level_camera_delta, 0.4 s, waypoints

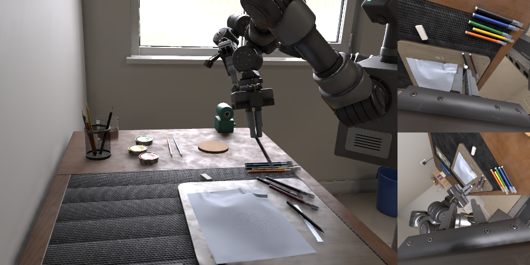R 119 196 1235, 8 46 -89, 37 81 45, 33. L 173 324 1020, 15 95 -26, 98 -11 18, 7. Camera 469, 1 31 95, 100 -4 0

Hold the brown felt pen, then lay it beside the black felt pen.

R502524470500500500500 L493454563534552513493
